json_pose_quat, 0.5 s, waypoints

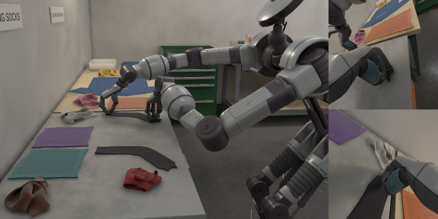R 922 -471 819, -1 0 -100, 100 -9 -1, 0, tips 23 52 149, 29 70 152, 6 73 152. L 663 -311 819, 0 1 -100, -50 86 1, 0, tips 23 -55 148, 29 -70 152, 6 -72 152. Base. Camera 818 1332 1394, -12 -95 -30, -99 12 1
{"right": {"position": [0.922, -0.471, 0.819], "rotation": [0.003, -0.737, -0.676, 0.002], "gripper": 0.000, "thumb": [0.023, 0.052, 0.149], "index": [0.029, 0.070, 0.152], "middle": [0.006, 0.073, 0.152]}, "left": {"position": [0.663, -0.311, 0.819], "rotation": [0.000, -0.261, 0.965, 0.004], "gripper": 0.000, "thumb": [0.023, -0.055, 0.148], "index": [0.029, -0.070, 0.152], "middle": [0.006, -0.072, 0.152]}, "base": [0.000, 0.000, 0.000]}

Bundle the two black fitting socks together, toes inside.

{"right": {"position": [0.921, -0.471, 0.818], "rotation": [0.003, -0.737, -0.676, 0.003], "thumb": [0.024, 0.066, 0.145], "index": [0.030, 0.057, 0.149], "middle": [0.006, 0.068, 0.151]}, "left": {"position": [0.664, -0.313, 0.818], "thumb": [0.024, -0.067, 0.145], "index": [0.029, -0.058, 0.149], "middle": [0.006, -0.066, 0.151]}}
